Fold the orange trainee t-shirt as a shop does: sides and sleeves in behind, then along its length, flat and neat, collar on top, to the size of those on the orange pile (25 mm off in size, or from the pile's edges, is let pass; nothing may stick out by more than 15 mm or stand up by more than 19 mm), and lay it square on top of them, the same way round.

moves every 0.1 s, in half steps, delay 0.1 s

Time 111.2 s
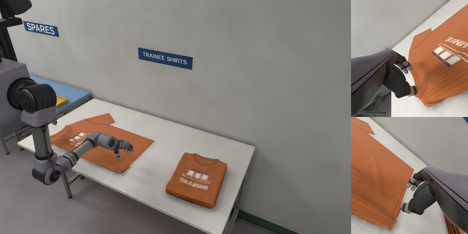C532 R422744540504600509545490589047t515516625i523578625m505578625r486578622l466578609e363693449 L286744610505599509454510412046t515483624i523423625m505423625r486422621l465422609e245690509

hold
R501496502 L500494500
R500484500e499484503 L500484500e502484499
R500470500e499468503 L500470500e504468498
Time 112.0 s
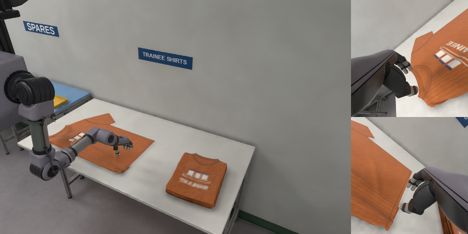C532 R422737540504600509545490589047t515516625i523578625m505578625r486578622l466578609e363686450 L286737610505599509454510412046t515483624i523423625m505423625r486422621l465422609e245682509

hold
L500498500
hold
B501500500
B508500500
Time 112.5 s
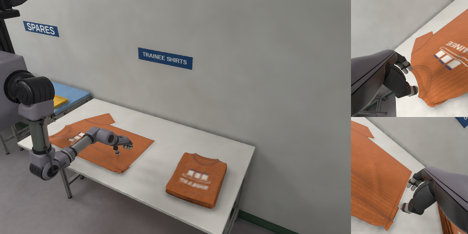C532 R422737540504600509545490589047t515516625i523578625m505578625r486578622l466578609e363686450 L286737610505599509454510412046t515483624i523423625m505423625r486422621l465422609e245682509

B522502499
B537504498
B548505498
B552505498
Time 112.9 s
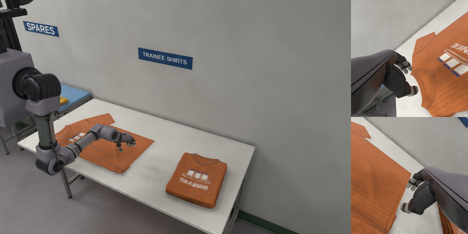C532 R428737553504599509546490588047t515516625i523578625m505578625r486578622l466578609e368686462 L292737624505599509454510412046t515483624i523423625m505423625r486422621l465422609e250682522

B550504498
B539503499
B524502499
hold
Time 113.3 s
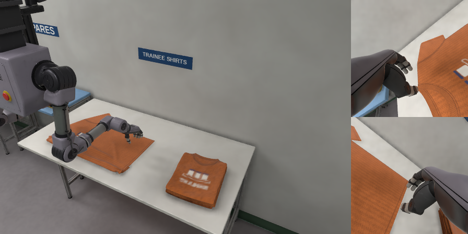C532 R435737569504599509546490588047t515516625i523578625m505578625r486578622l466578609e374686479 L300737640505599509454510412046t515483624i523423625m505423625r486422621l465422609e257682539

hold
hold
hold
hold
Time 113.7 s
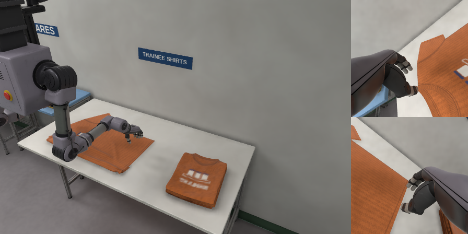C532 R435737568504600509546490588047t515516625i523578625m505578625r486578622l466578609e374686478 L299737639505599509454510412046t515483624i523423625m505423625r486422621l465422609e257682539

hold
hold
hold
R506506508 L507506510
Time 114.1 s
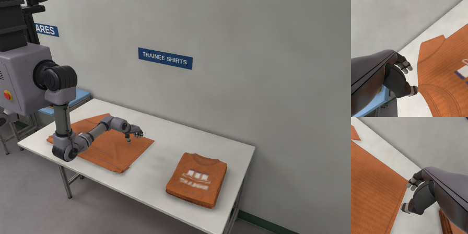C532 R435737569504600509546490588047t515516625i523578625m505578625r486578622l466578609e374686478 L299737640505599509454510412046t515483624i523423625m505423625r486422621l465422609e257682539

R514512516498500501500 L514512518498500501500
R521514521 L522514525
R522518525498500501500 L521520528496500502500
R520524524496500502500 L521524528
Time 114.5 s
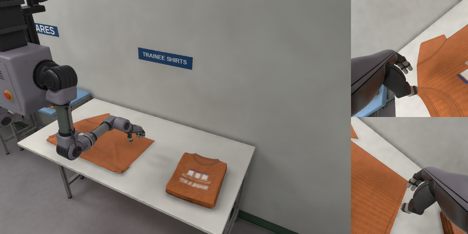C532 R439740573504600508546492588047t515516625i523578625m505578625r486578622l466578609e379687483 L303740644504600507453508412046t515483624i523423625m505423625r486422621l465422609e264684544

R520528526496500502500 L522526530496500502500
R520532526496500502500 L521532528497498503500
R520534524496500502500 L520534526497498503500
R516536521496500502500 L519536522496500502500
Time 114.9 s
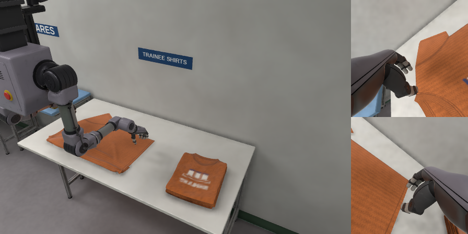C532 R443747578502600505546495588047t515516625i523578625m505578625r486578622l466578609e384687490 L308747650503600505454505411046t515483624i523423625m505423625r486422621l465422609e272685551

R514538516496498502500 L515538519496500502500
R510538513496498502500 L511540515496500502500
R509540509496500502500 L509540511
R506538508 L506536508499498503500
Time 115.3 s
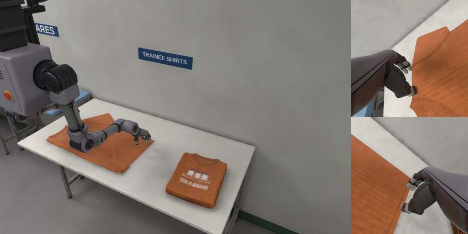C532 R445756581500600502546498589047t515516625i523578625m505578625r486578622l466578609e388686496 L310756654502600502454503411046t515483624i523423625m505423625r486422621l465422609e279684557

R502534505498500501500 L502534505497498503500
R503530501 L503530503
R501524502498500501500 L501526502498500501500
R500514500 L500514500
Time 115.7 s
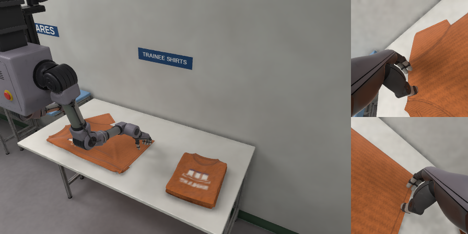C532 R446762582500600500546500589047t515516625i523578625m505578625r486578622l466578609e390686499 L311762655500600500454500411046t515483624i523423625m505423625r486422621l465422609e282684561

hold
hold
R499500498
hold
hold
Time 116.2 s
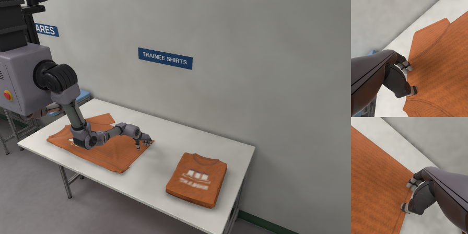C532 R446763582500600500546500589047t515516625i523578625m505578625r486578622l466578609e391686500 L311763654500600500454500411046t515483624i523423625m505423625r486422621l465422609e282684561

R501504502t500501500i500499500m500499500r500499500l500499500 L500504500t500499500i500501500m500501500r500501500l500501500
R501512502 L500512500
R501516502 L500516500
R501514502 L500514500
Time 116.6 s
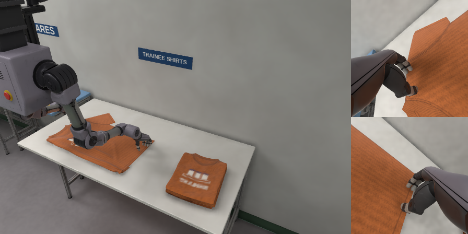C532 R446764582500600500546500589045t515517625i523577625m505577625r487577622l466577609e391685501 L311764654500600500454500411044t515483624i523423625m505423625r487423621l466423609e283684562

R500514500 L500512500
R500512500 L500512500
R500510500 L500512500
R500510500 L500508500
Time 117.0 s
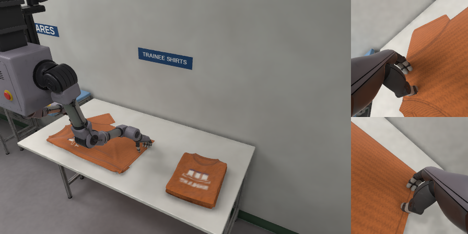C532 R446767582500600500546500589045t515517625i523577625m505576625r487577622l466577609e392685502 L311767655500600500454500411044t515482624i523423625m505424625r487423621l466423609e284683563

L499508498
R498506496
hold
Rt500502499 L498506495
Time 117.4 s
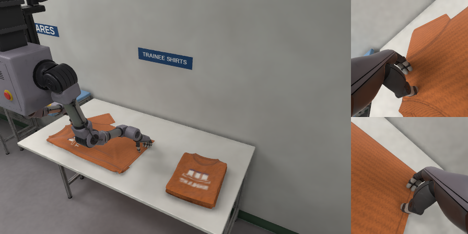C532 R446767583500600500546500589045t515516625i523576625m505576625r487577622l466577609e392685502 L311767655500600500454500411044t515484624i523424625m505425625r487423621l466423609e284683563

Rt500503499 Lt501499500m500498501
R498504496m500502500 L498504496t501499500
Rt500502500
hold
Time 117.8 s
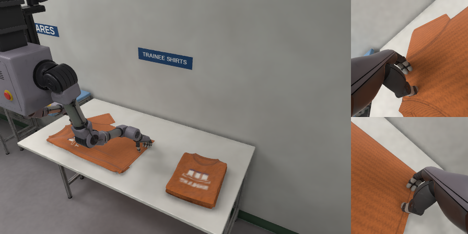C532 R446767582500600501546500589044t515518624i523576625m505576625r487577622l466577609e392685502 L311767655500600500454500411044t515483624i523424626m505424625r487423621l466423609e284683563

Rm500501501 Li500499501
Rt500501501m500501501
Lm500498500
Rr500497500l500498500 Lt500498500i500501500m500501500r500503500l501503500
R498506496t501509499i500495500m500498500r501494500l501495500 L498506496t500491499i500505499m500503499r501507500l501506500
Rt501516497i499491499m500495499r501494500l501494500 Lt501485497i499508498m500505499l501506500
Rt501519496i499490498m500494499r500495500 L498506496t501484497i499509498m500505499r500505500l501505500
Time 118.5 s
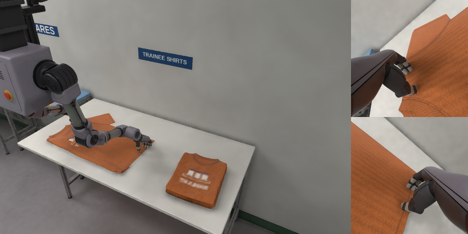C532 R446767582500600500546500589034t515524624i523573625m505574625r487572622l467573609e392685502 L311767655500600501454501411034t515476624i523428625m505426625r487429621l467428609e284683563

Rt501517496i499490498m500493499r500496500l501496500 Lt501483496i499510498m500506499r500503500l501504500
Rt500507498i500494499r500495500l501496500 L498506496t500491498r500503500l501503500
R497506499t500499501i500498501r500495500l501495500 Lt500499500i500503500m500503500r500504500l501504500
Rt499494502m500499501r500495500l501495500 Lt500505502i500500501r500505500l501504500
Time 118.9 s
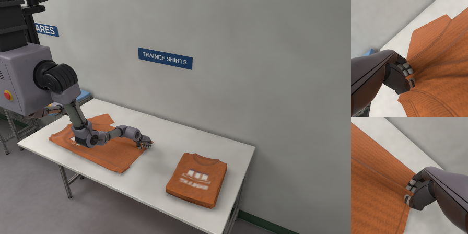C532 R446767583500600501546499589013t516538621i522564624m505567624r488566622l468567609e392685502 L311768655500600501454501411013t516463621i522436623m505432623r487433621l468433609e284683563

Rt499494502 L497506497t499507502i500499501m500500501
R498506496t500495502i500502501m500500501r500497500l501497500 L497508497t499506502i500498501l500502500
R498508496t500496502m500500501 Lt499505502m500500501r500502500l500502500
Rt500496501r500498500
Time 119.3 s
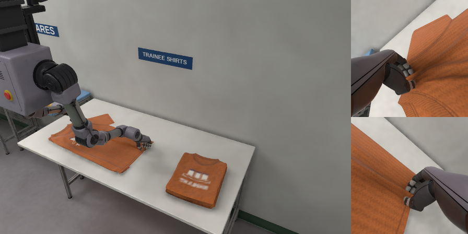C532 R446767583500600501546499589016t516533623i522563624m505566624r488562622l469563609e392685502 L311767655501600501454501411018t516468623i522437624m505434624r488437621l468436609e284683563

Ri500503501r500499500 Lt500505501i500497501m500499501r500500501l500500499
Rt500494501i500504501m500503501r500504500l499503500 L497506493t499506501i500496501m500497501r500496500l499496500
R497506493t499491501i501506501m500505501r499508500l499507500 Lt499508501i501494501m500496501r499493500l499493500
Ri501507501r499508500l498508500 Lt499507501r499493500l499493500
Rt499492501i501507501m500505501 Lt500507501i500494501m500497501
